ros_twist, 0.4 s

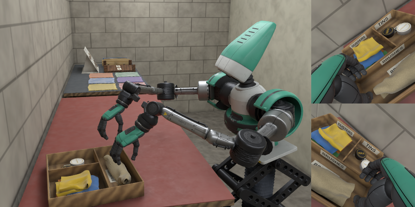R 680 -98 135, -1 10 -99, 99 10 1, 40, tips 15 20 124, 21 74 125, 4 75 125, -13 75 122, -28 76 109. L 673 127 134, -1 -10 -99, -99 10 -1, 39, tips 14 -20 125, 21 -74 125, 4 -75 126, -12 -75 122, -28 -77 109. Base. Camera 899 1142 641, -31 -91 -28, -95 32 0

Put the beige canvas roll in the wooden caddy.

right_twist: {linear: {x: -0.036, y: -0.017, z: 0.018}, angular: {x: -0.03, y: 0.00, z: -0.03}}
right_gripper: {position: 0.051}
right_thumb: {thumb_x: 0.002, thumb_y: -0.014, thumb_z: 0.000}
right_index: {index_x: 0.000, index_y: 0.015, index_z: 0.000}
right_middle: {middle_x: 0.000, middle_y: 0.013, middle_z: 0.000}
right_ring: {ring_x: 0.000, ring_y: 0.015, ring_z: 0.000}
right_little: {little_x: 0.001, little_y: 0.013, little_z: 0.000}
left_twist: {linear: {x: -0.037, y: 0.009, z: 0.018}, angular: {x: 0.02, y: 0.00, z: 0.05}}
left_gripper: {position: 0.047}
left_thumb: {thumb_x: 0.001, thumb_y: 0.013, thumb_z: 0.000}
left_index: {index_x: 0.000, index_y: -0.013, index_z: 0.000}
left_middle: {middle_x: 0.000, middle_y: -0.009, middle_z: 0.000}
left_ring: {ring_x: 0.000, ring_y: -0.013, ring_z: 0.000}
left_little: {little_x: 0.000, little_y: -0.011, little_z: 0.000}
cmd_vel: {linear: {x: 0.000, y: 0.000}, angular: {z: 0.000}}
